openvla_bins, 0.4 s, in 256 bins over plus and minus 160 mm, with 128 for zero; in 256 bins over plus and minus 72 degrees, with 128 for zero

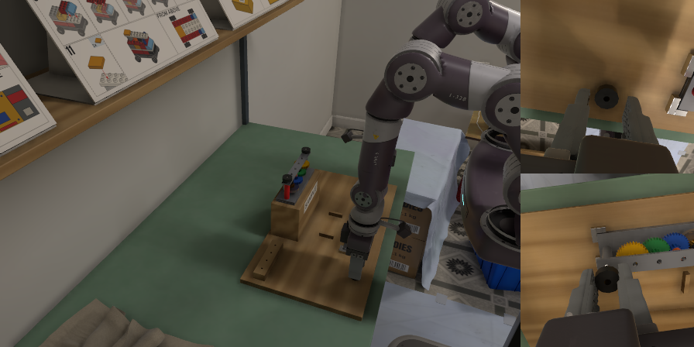R 311 34 1169, 1 84 54, -32 51 -80, 23. L 232 226 1014, 1 84 54, 39 -50 77, 35. Base. Camera 789, -1 -84 -54

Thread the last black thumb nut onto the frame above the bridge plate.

123 135 136 128 128 128 0 128 128 128 128 128 128 96 128 128 128
